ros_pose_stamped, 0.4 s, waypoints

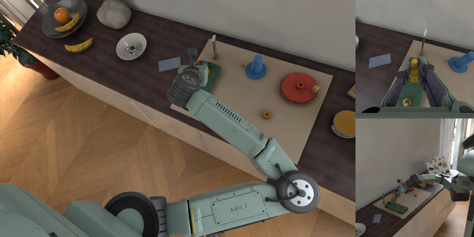R 730 128 136, 70 25 -67, 34 -94 0, 18. Base. Camera 368 -155 816, 20 35 -92, 48 -85 -21
pose: {position: {x: 0.7298, y: 0.1277, z: 0.1359}, orientation: {x: -0.900, y: -0.156, z: -0.402, w: 0.069}}
gripper: {position: 0.0177}
base: {forward: 0.0000, left: 0.0000, turn_left: 0.000}

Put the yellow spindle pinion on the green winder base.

pose: {position: {x: 0.7303, y: 0.1283, z: 0.1254}, orientation: {x: -0.900, y: -0.156, z: -0.402, w: 0.069}}
gripper: {position: 0.0000}
base: {forward: -0.0005, left: 0.0004, turn_left: 0.000}
